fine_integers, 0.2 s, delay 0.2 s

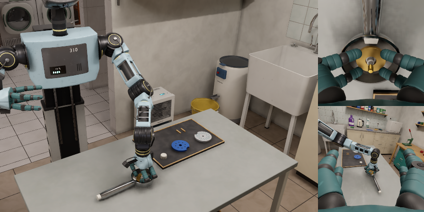R 435 -172 400, 20 98 -7, 97 -18 18, 112, tips 19 -66 131, 19 66 131, -19 66 131, -19 -66 131. L 567 171 8, 0 0 -100, -99 -15 0, 26, tips 19 21 109, 19 -21 110, -19 -22 110, -19 22 110. Base. Camera 1518 -270 932, -77 41 -48, 45 89 3
43549,-17245,40038,-13311,-13048,-14358,11170,1859,-6585,13116,1857,6569,13122,-1857,6569,13122,-1857,-6569,13122,56731,17149,829,-23842,20424,-25,2642,1856,2121,10900,1857,-2140,10991,-1857,-2208,11006,-1857,2171,10951,0,0,0

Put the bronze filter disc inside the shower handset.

43557,-17250,40032,-13309,-13067,-14369,11170,1859,-6583,13117,1857,6567,13123,-1857,6567,13123,-1857,-6567,13123,56760,17252,862,-23847,20423,-39,2448,1856,2225,10909,1857,-2237,10990,-1857,-2304,11004,-1857,2274,10955,12,-7,2
